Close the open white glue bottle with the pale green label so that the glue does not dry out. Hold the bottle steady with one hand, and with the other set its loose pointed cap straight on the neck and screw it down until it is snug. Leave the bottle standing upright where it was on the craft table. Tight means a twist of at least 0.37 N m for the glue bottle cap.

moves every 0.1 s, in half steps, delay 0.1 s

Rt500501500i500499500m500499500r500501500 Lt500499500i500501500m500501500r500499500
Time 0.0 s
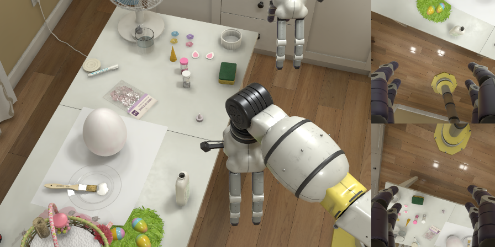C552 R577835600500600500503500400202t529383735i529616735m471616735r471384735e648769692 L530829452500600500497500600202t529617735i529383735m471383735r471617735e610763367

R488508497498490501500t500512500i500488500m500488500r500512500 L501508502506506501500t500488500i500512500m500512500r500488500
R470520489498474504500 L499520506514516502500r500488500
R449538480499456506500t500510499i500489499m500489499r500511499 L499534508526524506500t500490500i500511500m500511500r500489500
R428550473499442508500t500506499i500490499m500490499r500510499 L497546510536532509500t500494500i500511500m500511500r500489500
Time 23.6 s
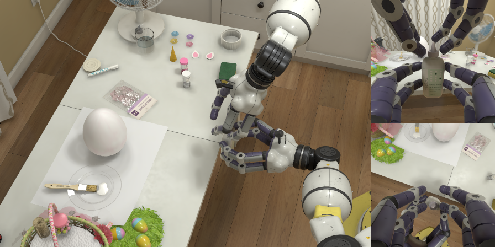C552 R522866530460592498494500600037t529468734i529531735m471532734r471468735e616783634 L529890530409514538539500592056t529540734i529458734m471458734r471541734e590833390

R509508499503460480500
R513510501507446475500
R516512501509438471500
R516510506513436471500
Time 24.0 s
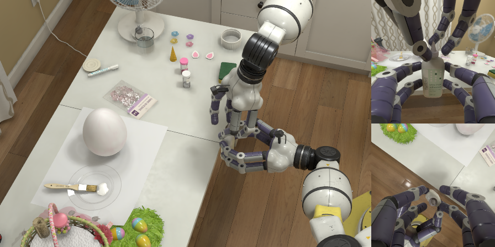C552 R526868530480598490455500589037t529468734i529531735m471532734r471468735e614788631 L529890530409514538538500592056t529540734i529458734m471458734r471541734e590833390

R514508512518436474500
R514506517520430480500
R511506522518426487500
R504506526511436495500
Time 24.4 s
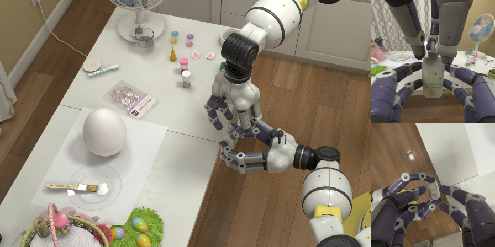C552 R530869534499600497415501553038t529468734i529531735m471532734r471468735e613791620 L529890530409514538538500592056t529540734i529458734m471458734r471541734e590833390

R500504524506450498500
R499502516503472500500
hold
hold
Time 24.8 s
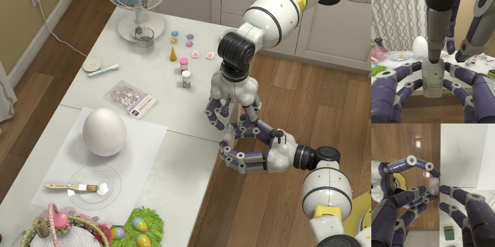C552 R530870537500600499405500531038t529468734i529531735m471532734r471468735e613792622 L529890530409514538539500592056t529540734i529458734m471458734r471541734e590833390

hold
R500502503t500505500i500495500m500496500r500505500
R498504504t500512500i500488500m500488500r500512500
R500504503t500512500i500488500r500512500
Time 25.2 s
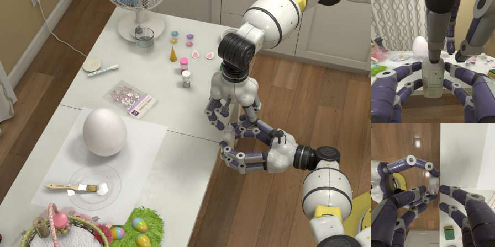C552 R530870538500600500405500531027t529474735i529527735m471527735r471473735e613792621 L529890530409514538539500592056t529540734i529458734m471458734r471541734e590833390

Rt500502500i500499500m500494500r500506500
Rt500508496i500486494m500491495r500510495
Rt500518491i500471487m500478489r500522489
Rt500526488i500462481m500469484r500531483
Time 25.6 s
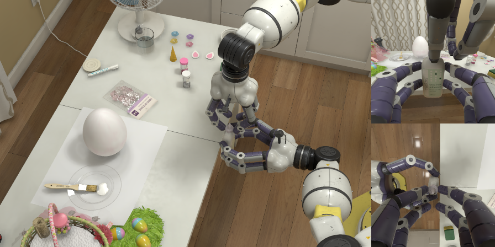C552 R530871538500600500405500532022t530477734i529524734m471512730r471489730e613792622 L529890530409514538539500592056t529540734i529458734m471458734r471541734e590833390

R500500500500502500500m500478489r500522489
R506500498500522500500t500527488i500460482m500477489r500523489
R511500495500546500500i500461482
R515498489500568500500
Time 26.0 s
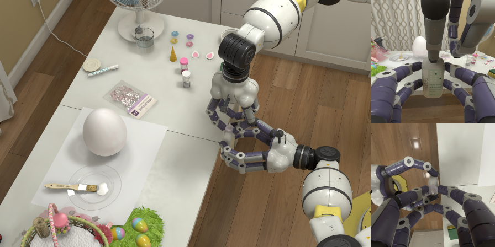C552 R531871537500600500412500548021t529477734i529524734m471510729r471491729e613792622 L529890530409514538539500592056t529540734i529458734m471458734r471541734e590833390

R517498486500582500500
R515498484500588500500
R512498482500590500500
R508500480499588498500
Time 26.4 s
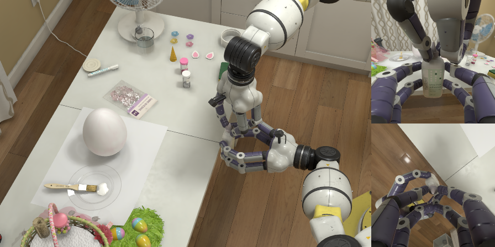C552 R534871534499600500460499592021t529477734i529524734m471510729r471491729e613790621 L529890530409514538539500592056t529540734i529458734m471458734r471541734e590833390

R506500478499590498500
R504500478499588498500
R498500477498590501500
R494500477497588500500
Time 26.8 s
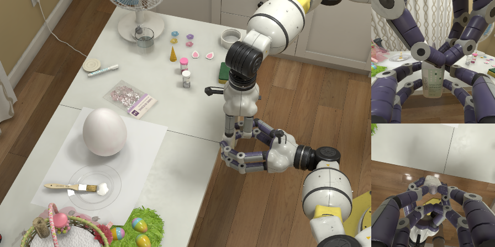C552 R534871529500600501528499596021t529477734i529524734m471510729r471491729e613788616 L529890530409514539539501592056t529541734i529458734m471458734r471541734e590833390

R490500480497588500500
R486502481496590501500e500490476
R484502485497588502500e502490482
R481500487497590502500
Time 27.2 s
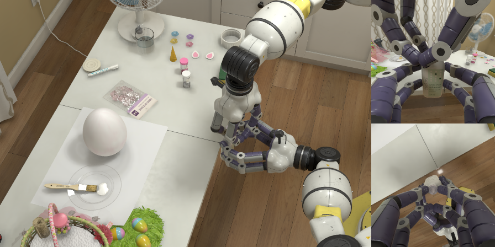C552 R532871525501600501582499557021t529477734i529524734m471510729r471491729e613787608 L529890530409513538539501592056t529540734i529458734m471458734r471541734e590833390

R480500490497588502500
R479500495500582503500
R482500498500574503500
R484500502498564501500
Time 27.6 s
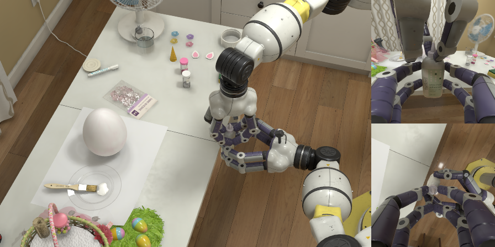C552 R527871523500600500600500496021t529477734i529524734m471510729r471491729e614787603 L529890530409513538539500592056t529540734i529458734m471458734r471541734e590833390

R485500503498556501500
R488498504500550500500
R491498504500544500500
R491500504501544502500
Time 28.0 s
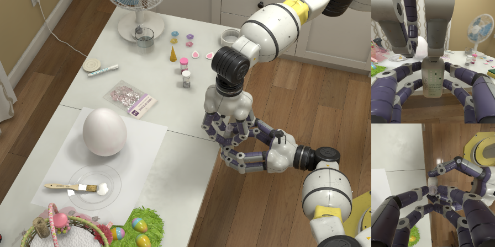C552 R524871524500600500591500459021t528477734i529524734m471510729r471491729e614787601 L529890530409513539539500592056t529540734i529458734m471458734r471541734e591833390

R492500506501544502500
R495498504500528500500
hold
R500500503i499462482
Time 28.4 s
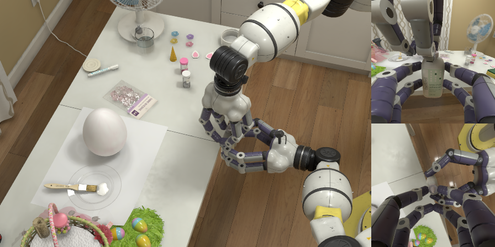C552 R523871525500600500581500441020t528477734i529523734m471510729r471491729e614787601 L529890530409513539540500592056t529540734i529458734m471458734r471541734e591833390

Ri499462483
Rt502521492i499471488m500483492r500517492
Rt501507498i500490497m500494498r500506498
Rt500499500i500501500m500501500r500499500
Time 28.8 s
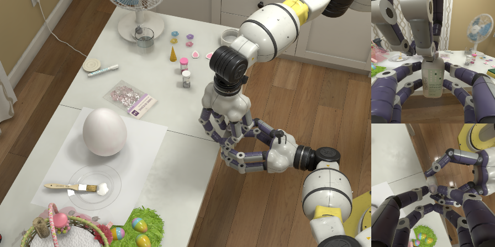C552 R523871525500600500581500441022t528477734i529524734m471511729r471490729e614787600 L529890530409513539540501592056t529540734i529458734m471458734r471541734e591833390

Rt500497500i500503500m500503500r500497500
Rt500496500i500504500m500504500r500496500
Rt501493499i500507499m500513502r500486502
Rt501493500i500506500m500515504r500484504
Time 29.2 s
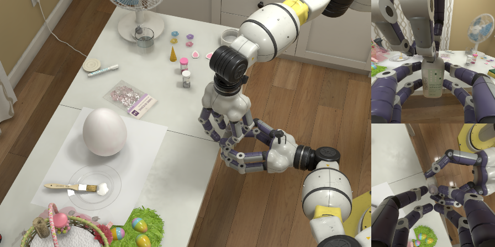C552 R523871525500600500581500441032t528471734i529529734m471517730r471484730e614787601 L529890530409514538539500592056t529540734i529458734m471458734r471541734e590833390

Rt501497500i500503500m500513504r500486504
R502500499500496500500m500508502
R508500497500474500500t501501500m500504501r500496501
R512500496500450500500
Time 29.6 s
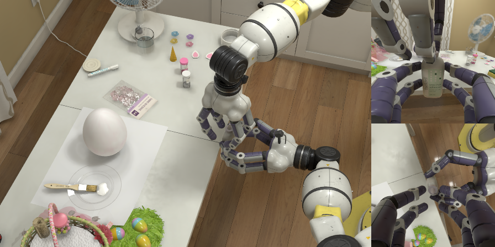C552 R524871525500600500585500448038t529468734i529532734m471530734r471470734e614787601 L529890530409514538539500592056t529540734i529458734m471458734r471541734e590833390

R514500495500438500500m500501501
R514502495500440500500
R509502496500464500500
R504500499
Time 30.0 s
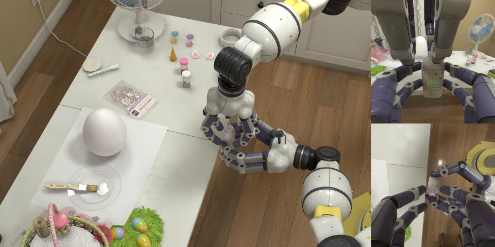C552 R526871524499600500599501486038t530468735i529532734m471531735r471469734e613787604 L529890530409514538539500592056t529540734i529458734m471458734r471541734e590833390

hold
hold
R500502500t500506500i500495500m500494500r500505500
R499502498t500512500i500489500m500488500r500511500
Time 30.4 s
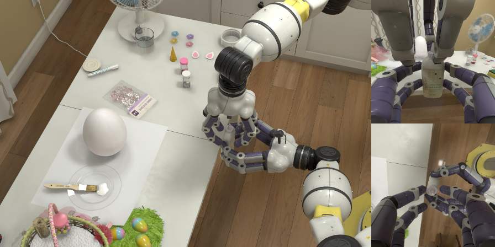C552 R526871524500600500599500485036t530470735i529531734m471530735r471470734e613787604 L529890530409514538539500592056t529540734i529458734m471458734r471541734e590833390

Rt500512500i500489500m500488500r500511500
Rt500501500i500499500m500499500r500501500
Rt500508495i500487494m500490494r500509495
Rt500518491i500473487m500477488r500522489
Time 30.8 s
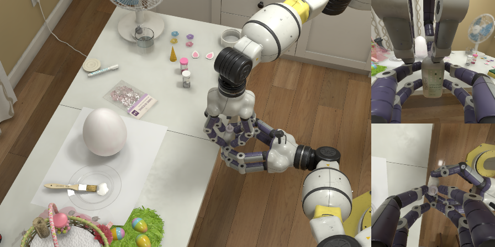C552 R526871524500600500599500485024t530475735i529525734m471520733r471479733e613787603 L529890530409513538539500592056t529540734i529458734m471458734r471541734e590834390

Rt500526488i500464483m500468484r500532484
R500500500500502500500m500478489r500522489
R497500500500512500500t500526489i500464484m500478490r500522490
R494500502500526500500
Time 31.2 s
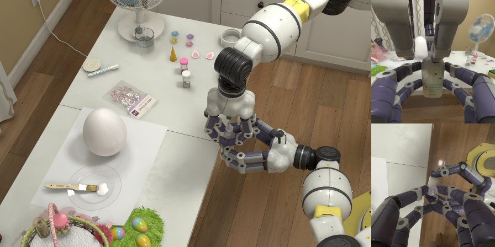C552 R526871524500600500598500481021t530477734i529524733m471509728r471489728e613787603 L529890530409513538538500592056t529540734i529458734m471458734r471541734e590834390

R492498503500536500500
R490498503500542500500
R491498501500542500500
R494500502500536500500
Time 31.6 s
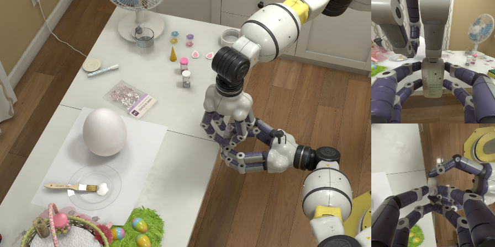C552 R524871524500600500588500453021t528477734i529524733m471509729r471489729e614787602 L529890530409513539539500592056t529540734i529458734m471458734r471541734e591833390

R497500502500522500500
hold
hold
hold
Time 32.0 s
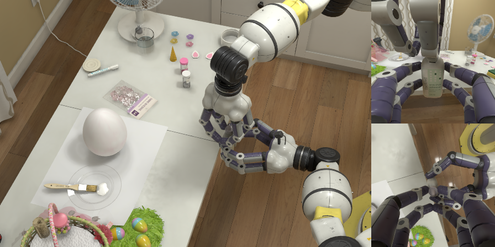C552 R523871525500600500584500445021t529477734i529523733m471509729r471489729e614787601 L529890530409514539539499592056t530540734i529458735m471458734r471540734e591833389

R497498500500516500500
R494498502500530500500
R496500501500522500500
hold
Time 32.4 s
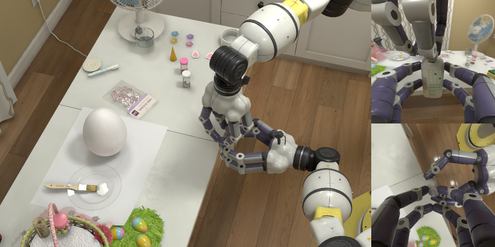C552 R523871525500600500576500435020t529477734i529523733m471509729r471489729e614787601 L529890530409514539539499592056t530539734i529457735m471457734r471540733e591833389

hold
R499498498t501519492i499472489m500483492r500517492
Rt500507498i500490497m500494498r500506498
Rt500499500i500501500m500501500r500499500
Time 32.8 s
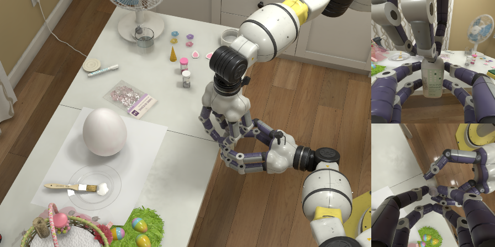C552 R523871525500600500576500435022t528477734i529524734m471509729r471489729e614787601 L529890530409514539540499592056t530540734i529458735m471457734r471540733e591833389

Rt500497500i500503500m500503500r500497500
Rt500496500i500504500m500504500r500496500
Rt501493500i500507500m500514503r500488503
Rt501493500i500505500m500516504r500486504
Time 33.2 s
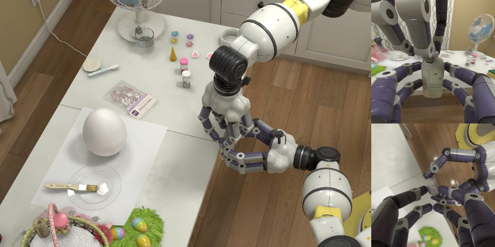C552 R523871525500600500575500434032t529471734i529529734m471516730r471483730e614787601 L529890530409514538539500592056t530540734i529458735m471458734r471540734e590833390

Rt501498500m500514504r500487504
R500500500500496500500m500508502r500492502 Lt500475492i500540486m500540485r500463487
R506500495500468500500m500505501
R514500492500440500500
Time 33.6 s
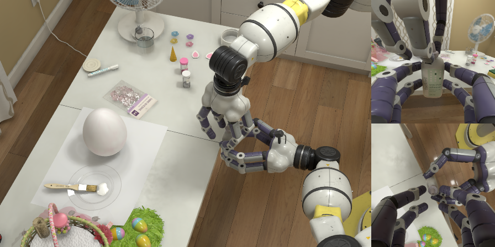C552 R523871525500600500581500442037t529469734i529531734m471530734r471470734e614787601 L529890530409514538539500592056t530540734i529458735m471458734r471541734e590833390

R517498493500426500500r500499500
R515498494500432500500
R511498495500458500500
R503500498
